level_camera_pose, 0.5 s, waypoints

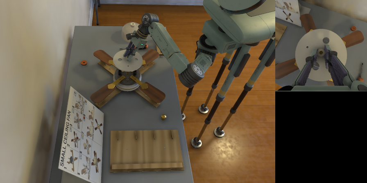R 1 1021 1036, -43 88 -20, -41 0 91, 20. Base. Camera 2042, 4 79 61, 100 -5 0
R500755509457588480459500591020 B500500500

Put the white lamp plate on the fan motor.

R500771509457588480459500591009
